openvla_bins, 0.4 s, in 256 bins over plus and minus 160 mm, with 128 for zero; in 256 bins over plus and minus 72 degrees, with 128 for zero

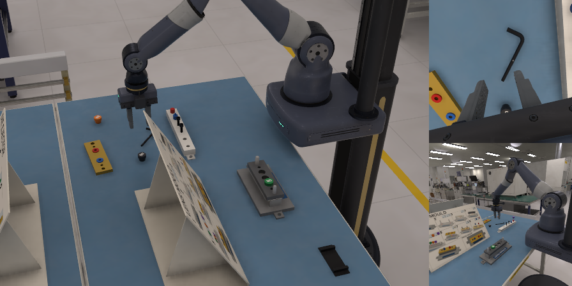R -231 -63 1873, -1 81 58, 95 -17 25, 42. Base. Camera 1910, 1 -81 -58

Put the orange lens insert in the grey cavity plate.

67 105 163 128 128 128 97 128 128 128
